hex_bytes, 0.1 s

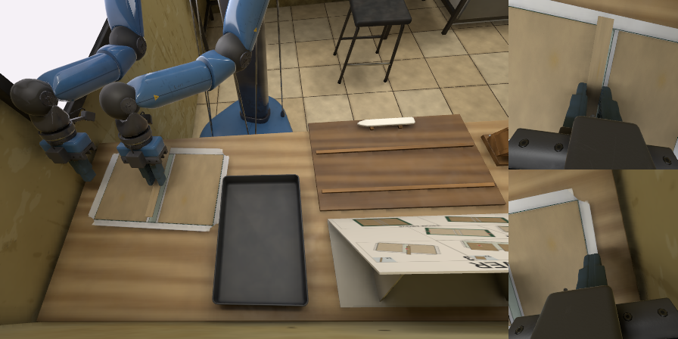R -498 554 306, -3 94 -34, -100 0 7, 0. L -311 566 292, -1 94 -34, -100 1 7, 19. Base. Camera 620, -8 88 48, 100 9 0

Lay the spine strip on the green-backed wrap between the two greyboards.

800800800800800800FFF7E08178637F77F8805D96800800800
